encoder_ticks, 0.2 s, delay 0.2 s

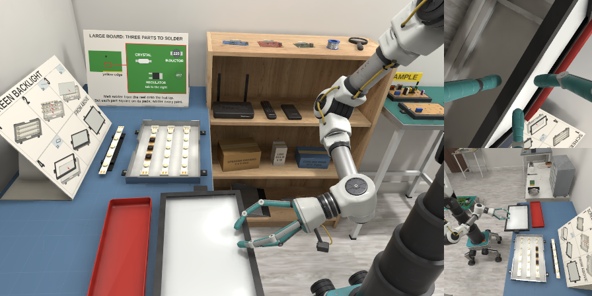R joints 15 32 -80 106 -45 -79 98, 492 -79 13, 89 -11 -45, 44 -5 89, 46, tips 0 -30 200, 25 15 199, -25 15 199. Torso joints 436. Base. Camera 689 381 618, -23 -79 -56, -97 24 5
2213,2411,1141,3250,1532,1155,3169,46,0,-30,200,25,15,199,-25,15,199,436,0,0,2048

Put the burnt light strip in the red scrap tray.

2176,2475,1134,3385,1515,1091,3135,46,0,-30,200,26,15,199,-25,15,199,436,0,0,2048
